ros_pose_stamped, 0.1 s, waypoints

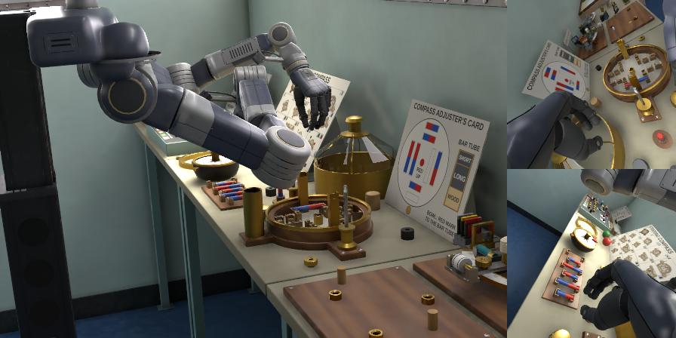R 380 146 152, 2 12 -99, 17 98 12, 16, tips 15 31 125, 24 62 125, 6 62 125, -10 40 66, -21 39 60. L 572 190 193, 0 0 -100, -34 94 0, 16, tips 15 -31 125, 24 -62 125, 6 -62 125, -10 -40 66, -22 -39 59. Base. Camera -67 -1553 588, 26 93 -26, 96 -28 -6
right_pose: {position: {x: 0.3796, y: 0.1460, z: 0.1525}, orientation: {x: 0.087, y: 0.994, z: 0.062, w: 0.003}}
right_gripper: {position: 0.0158}
right_thumb: {thumb_x: 0.0149, thumb_y: 0.0312, thumb_z: 0.1246}
right_index: {index_x: 0.0236, index_y: 0.0621, index_z: 0.1251}
right_middle: {middle_x: 0.0060, middle_y: 0.0618, middle_z: 0.1248}
right_ring: {ring_x: -0.0100, ring_y: 0.0400, ring_z: 0.0658}
right_little: {little_x: -0.0214, little_y: 0.0390, little_z: 0.0599}
left_pose: {position: {x: 0.5717, y: 0.1895, z: 0.1929}, orientation: {x: 0.175, y: -0.985, z: 0.002, w: 0.000}}
left_gripper: {position: 0.0158}
left_thumb: {thumb_x: 0.0151, thumb_y: -0.0312, thumb_z: 0.1245}
left_index: {index_x: 0.0240, index_y: -0.0622, index_z: 0.1253}
left_middle: {middle_x: 0.0059, middle_y: -0.0619, middle_z: 0.1252}
left_ring: {ring_x: -0.0099, ring_y: -0.0398, ring_z: 0.0659}
left_little: {little_x: -0.0217, little_y: -0.0394, little_z: 0.0594}
base: {forward: 0.0000, left: 0.0000, turn_left: 0.000}

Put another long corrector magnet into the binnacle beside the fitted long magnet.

right_pose: {position: {x: 0.3875, y: 0.2123, z: 0.1072}, orientation: {x: 0.017, y: 0.997, z: 0.073, w: 0.001}}
right_thumb: {thumb_x: 0.0151, thumb_y: 0.0313, thumb_z: 0.1239}
right_index: {index_x: 0.0237, index_y: 0.0623, index_z: 0.1252}
right_middle: {middle_x: 0.0060, middle_y: 0.0620, middle_z: 0.1249}
right_ring: {ring_x: -0.0101, ring_y: 0.0398, ring_z: 0.0663}
right_little: {little_x: -0.0208, little_y: 0.0386, little_z: 0.0595}
left_pose: {position: {x: 0.5716, y: 0.1890, z: 0.1931}, orientation: {x: 0.170, y: -0.985, z: -0.002, w: 0.000}}
left_gripper: {position: 0.0162}
left_thumb: {thumb_x: 0.0151, thumb_y: -0.0308, thumb_z: 0.1247}
left_index: {index_x: 0.0241, index_y: -0.0622, index_z: 0.1253}
left_middle: {middle_x: 0.0059, middle_y: -0.0614, middle_z: 0.1252}
left_ring: {ring_x: -0.0100, ring_y: -0.0401, ring_z: 0.0653}
left_little: {little_x: -0.0212, little_y: -0.0390, little_z: 0.0594}
base: {forward: 0.0001, left: -0.0007, turn_left: 0.000}
